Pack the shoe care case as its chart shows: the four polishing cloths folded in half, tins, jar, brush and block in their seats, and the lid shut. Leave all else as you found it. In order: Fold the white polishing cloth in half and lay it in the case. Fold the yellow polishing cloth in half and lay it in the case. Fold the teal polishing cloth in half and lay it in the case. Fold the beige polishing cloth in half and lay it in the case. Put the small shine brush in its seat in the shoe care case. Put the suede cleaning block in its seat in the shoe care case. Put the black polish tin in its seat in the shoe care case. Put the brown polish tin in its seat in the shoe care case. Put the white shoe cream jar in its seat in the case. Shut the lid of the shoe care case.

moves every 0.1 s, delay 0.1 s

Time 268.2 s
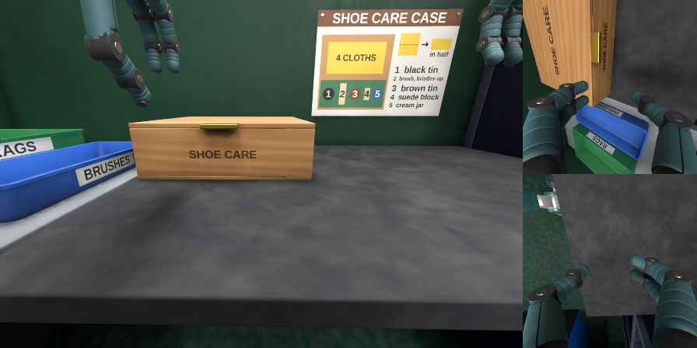C517 R573483312500600500503500600059t500461645i512538647m488538647e626439262 L468490317501586550498550414062t500540645i512461647m488461646e393448293 E500517

L482486494490500500500
L483487496490500500500i500497500m500497500
L486490498492500501500
L490493498495500501500t500501500m500499500
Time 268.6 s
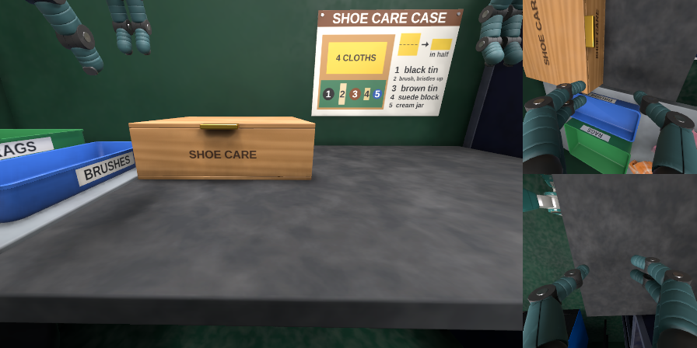C517 R573483312500600500503500600059t500461645i512538647m488538647e626439262 L460484314501593537497537407068t500543645i512458647m488458646e386445286 E500517

L495497499
L498499500499499500500
hold
L500500500500500500500
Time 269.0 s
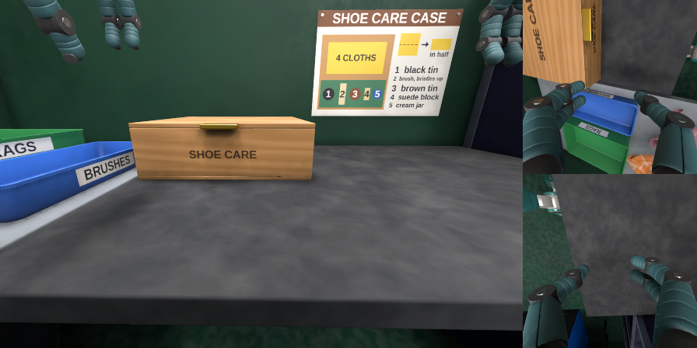C517 R573483312500600500503500600059t500461645i512538647m488538647e626439263 L458483314500594534498534406070t500544645i512457647m488457646e384444284 E500517

hold
hold
hold
hold
